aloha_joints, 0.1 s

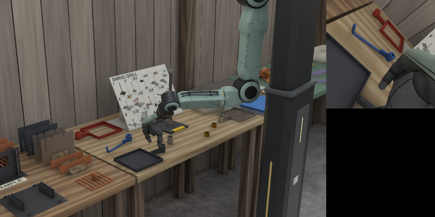R joints -53 -5 98 -37 -82 59, 407 234 69, -2 -18 -98, 99 -14 0, 27, tips 20 24 148, 19 88 150, 8 52 89, -13 49 80. Torso joints 767. Base. Camera -789 1688 887, 58 -74 -33, -79 -62 0
[-0.919, -0.093, 1.702, -0.645, -1.425, 1.031, 0.24, 0.020, 0.024, 0.148, 0.019, 0.088, 0.150, 0.008, 0.052, 0.089, -0.013, 0.049, 0.080, 0.767, 0.000, 0.000, 0.000]

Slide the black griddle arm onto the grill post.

[-0.913, -0.091, 1.693, -0.642, -1.415, 1.032, 0.23, 0.020, 0.024, 0.149, 0.020, 0.088, 0.150, 0.008, 0.052, 0.089, -0.013, 0.049, 0.080, 0.767, 0.000, 0.000, 0.000]
